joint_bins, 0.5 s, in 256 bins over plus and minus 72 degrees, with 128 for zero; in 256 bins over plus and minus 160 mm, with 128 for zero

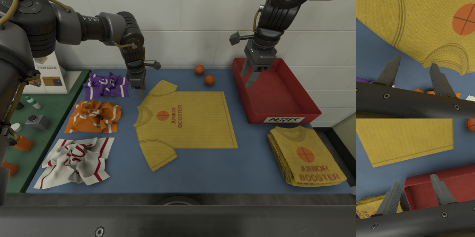R joints 122 28 -118 96 -75 26 64, 551 -251 1012, 0 0 -100, 100 0 0, 56. L joints 105 10 -127 72 -61 25 -117, 625 166 871, 0 0 -100, -100 0 0, 56. Torso joints 672. Base. Head 0 54. Camera 123 0 1358, 58 0 -81, 0 -100 0

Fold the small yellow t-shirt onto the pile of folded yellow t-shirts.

121 122 121 118 136 126 125 130 126 128 127 127 129 128 128 130 128 128 128 128 128 128
